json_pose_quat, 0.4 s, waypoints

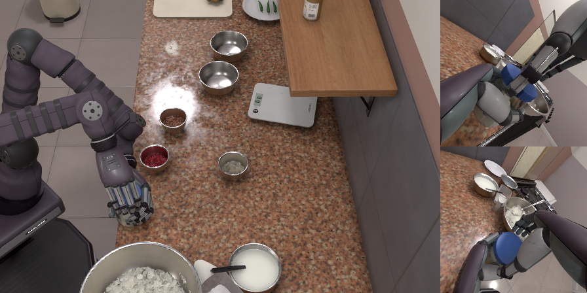R 497 288 169, 0 0 -100, 95 -30 0, 88, tips 15 -10 140, 21 93 141, 4 93 140, -12 94 136, -27 97 121. L 510 250 110, 45 -87 -17, -89 -46 -3, 35, tips 15 -15 138, 21 -70 139, 4 -61 141, -12 -75 135, -28 -86 120. Camera 1201 -95 1302, -44 45 -78, 72 70 1
{"right": {"position": [0.497, 0.288, 0.169], "rotation": [0.000, 0.806, 0.591, -0.001], "gripper": 0.088, "thumb": [0.015, -0.010, 0.140], "index": [0.021, 0.093, 0.141], "middle": [0.004, 0.093, 0.140], "ring": [-0.012, 0.094, 0.136], "little": [-0.027, 0.097, 0.121]}, "left": {"position": [0.510, 0.250, 0.110], "rotation": [0.327, 0.648, -0.406, 0.555], "gripper": 0.035, "thumb": [0.015, -0.015, 0.138], "index": [0.021, -0.070, 0.139], "middle": [0.004, -0.061, 0.141], "ring": [-0.012, -0.075, 0.135], "little": [-0.028, -0.086, 0.120]}}

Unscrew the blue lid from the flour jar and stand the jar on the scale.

{"right": {"position": [0.497, 0.288, 0.164], "rotation": [0.000, 0.804, 0.594, 0.000], "gripper": 0.081, "thumb": [0.015, -0.004, 0.140], "index": [0.021, 0.089, 0.141], "middle": [0.004, 0.090, 0.140], "ring": [-0.012, 0.092, 0.136], "little": [-0.027, 0.095, 0.121]}, "left": {"position": [0.509, 0.251, 0.111], "rotation": [0.326, 0.648, -0.407, 0.556], "gripper": 0.020, "thumb": [0.013, -0.045, 0.133], "index": [0.020, -0.057, 0.135], "middle": [0.005, -0.042, 0.132], "ring": [-0.012, -0.066, 0.133], "little": [-0.028, -0.082, 0.120]}}
